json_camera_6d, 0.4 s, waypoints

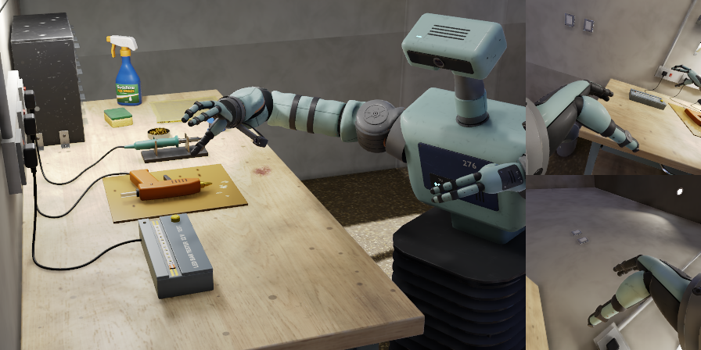R -131 -71 1353, -62 66 -43, -1 -55 -83, 81, tips 13 -10 103, 18 89 104, 3 90 105. L 319 20 1224, -68 22 70, 67 -20 72, 81, tips 13 10 103, 18 -89 104, 3 -89 105. Camera 1551, -1 -93 -38
{"right": {"position": [-0.131, -0.071, 1.353], "rotation": [0.787, 0.510, -0.346, -0.007, -0.553, -0.833], "gripper": 0.081, "thumb": [0.013, -0.010, 0.103], "index": [0.018, 0.089, 0.104], "middle": [0.003, 0.090, 0.105]}, "left": {"position": [0.319, 0.020, 1.224], "rotation": [-0.298, -0.955, 0.009, 0.666, -0.201, 0.719], "gripper": 0.081, "thumb": [0.013, 0.010, 0.103], "index": [0.018, -0.089, 0.104], "middle": [0.003, -0.089, 0.105]}}

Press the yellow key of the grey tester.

{"right": {"position": [-0.172, -0.025, 1.356], "rotation": [0.646, 0.311, -0.697, -0.557, -0.433, -0.709], "gripper": 0.081, "thumb": [0.013, -0.010, 0.103], "index": [0.018, 0.089, 0.104], "middle": [0.003, 0.090, 0.105]}, "left": {"position": [0.319, 0.021, 1.225], "rotation": [-0.296, -0.955, 0.009, 0.667, -0.200, 0.718], "gripper": 0.081, "thumb": [0.013, 0.010, 0.103], "index": [0.018, -0.089, 0.104], "middle": [0.003, -0.089, 0.105]}}
